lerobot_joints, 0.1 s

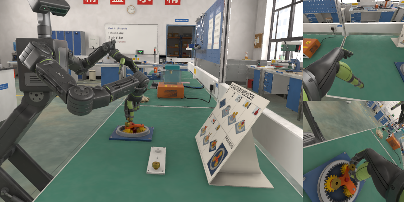R joints 52 40 -52 95 94 -84 -60, 434 -132 70, 0 0 -100, -24 97 0, 19, tips 14 30 124, 24 63 126, 6 64 125, -9 40 63, -21 40 57. L joints 22 69 0 127 74 -73 63, 438 272 254, 12 -53 -84, -98 -21 -1, 96, tips 15 12 123, 21 -106 124, 4 -106 125, -13 -107 122, -28 -104 102. Torso joints 403. Base. Camera 399 -1332 399, 11 97 -20, 99 -11 2
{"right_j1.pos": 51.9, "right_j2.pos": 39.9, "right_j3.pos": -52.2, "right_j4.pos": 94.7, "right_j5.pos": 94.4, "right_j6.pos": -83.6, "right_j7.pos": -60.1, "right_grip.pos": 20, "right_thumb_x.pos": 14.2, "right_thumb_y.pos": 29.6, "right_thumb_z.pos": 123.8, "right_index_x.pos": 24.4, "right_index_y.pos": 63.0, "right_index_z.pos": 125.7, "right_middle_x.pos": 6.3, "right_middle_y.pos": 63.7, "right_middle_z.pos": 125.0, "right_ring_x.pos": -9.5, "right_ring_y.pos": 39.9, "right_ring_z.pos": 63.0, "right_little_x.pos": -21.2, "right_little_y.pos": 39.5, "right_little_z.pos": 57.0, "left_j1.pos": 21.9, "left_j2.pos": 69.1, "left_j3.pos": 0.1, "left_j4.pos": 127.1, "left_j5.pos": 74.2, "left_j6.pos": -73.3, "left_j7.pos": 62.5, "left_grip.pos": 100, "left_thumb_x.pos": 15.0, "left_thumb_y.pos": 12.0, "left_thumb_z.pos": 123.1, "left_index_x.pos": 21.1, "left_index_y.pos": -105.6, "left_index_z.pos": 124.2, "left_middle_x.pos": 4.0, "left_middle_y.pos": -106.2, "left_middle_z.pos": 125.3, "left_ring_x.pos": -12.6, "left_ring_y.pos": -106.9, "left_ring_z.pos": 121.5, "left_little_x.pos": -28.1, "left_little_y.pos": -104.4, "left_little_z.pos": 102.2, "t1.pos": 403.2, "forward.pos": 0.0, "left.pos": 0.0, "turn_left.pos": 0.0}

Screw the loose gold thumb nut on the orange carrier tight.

{"right_j1.pos": 46.1, "right_j2.pos": 46.5, "right_j3.pos": -50.1, "right_j4.pos": 107.4, "right_j5.pos": 81.3, "right_j6.pos": -69.7, "right_j7.pos": -29.0, "right_grip.pos": 4, "right_thumb_x.pos": 17.2, "right_thumb_y.pos": 42.6, "right_thumb_z.pos": 119.8, "right_index_x.pos": 22.4, "right_index_y.pos": 55.0, "right_index_z.pos": 122.7, "right_middle_x.pos": 6.3, "right_middle_y.pos": 56.7, "right_middle_z.pos": 122.0, "right_ring_x.pos": -9.5, "right_ring_y.pos": 40.0, "right_ring_z.pos": 60.6, "right_little_x.pos": -20.2, "right_little_y.pos": 40.5, "right_little_z.pos": 54.9, "left_j1.pos": 22.0, "left_j2.pos": 69.0, "left_j3.pos": 0.0, "left_j4.pos": 127.0, "left_j5.pos": 74.1, "left_j6.pos": -73.3, "left_j7.pos": 62.5, "left_grip.pos": 100, "left_thumb_x.pos": 15.0, "left_thumb_y.pos": 11.9, "left_thumb_z.pos": 123.1, "left_index_x.pos": 21.1, "left_index_y.pos": -105.6, "left_index_z.pos": 124.2, "left_middle_x.pos": 4.0, "left_middle_y.pos": -106.2, "left_middle_z.pos": 125.3, "left_ring_x.pos": -12.6, "left_ring_y.pos": -106.9, "left_ring_z.pos": 121.5, "left_little_x.pos": -28.2, "left_little_y.pos": -104.4, "left_little_z.pos": 102.2, "t1.pos": 403.2, "forward.pos": 0.0, "left.pos": 0.1, "turn_left.pos": 0.0}
